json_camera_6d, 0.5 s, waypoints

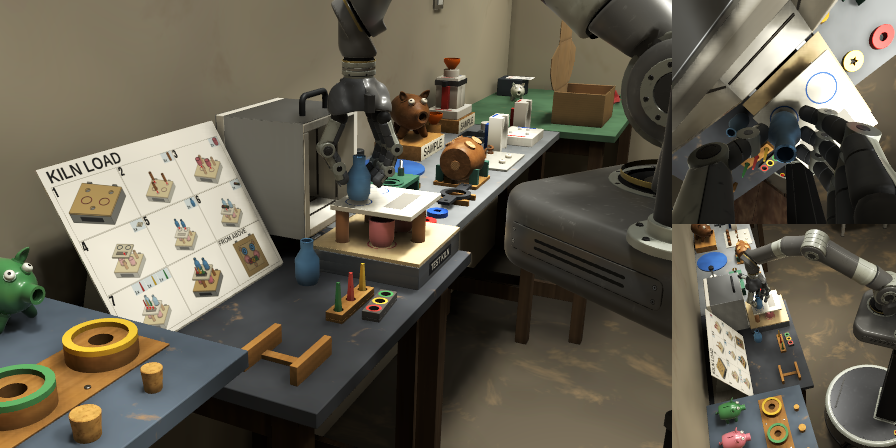R 41 -95 1367, 1 95 33, 95 -11 29, 39, tips 0 -31 176, 30 28 178, 0 30 179, -30 27 178. Base. Camera 534, 0 -95 -32
{"arm": {"position": [0.041, -0.095, 1.367], "rotation": [-0.305, -0.309, 0.901, 0.952, -0.106, 0.286], "gripper": 0.039, "thumb": [0.000, -0.031, 0.176], "index": [0.030, 0.028, 0.178], "middle": [0.000, 0.030, 0.179], "ring": [-0.030, 0.027, 0.178]}, "base": [0.000, 0.000, 0.000]}

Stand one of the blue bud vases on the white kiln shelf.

{"arm": {"position": [0.042, -0.089, 1.370], "rotation": [-0.303, -0.311, 0.901, 0.953, -0.106, 0.285], "gripper": 0.047, "thumb": [0.000, -0.037, 0.176], "index": [0.030, 0.033, 0.178], "middle": [0.000, 0.035, 0.179], "ring": [-0.030, 0.032, 0.178]}, "base": [0.000, 0.000, 0.000]}
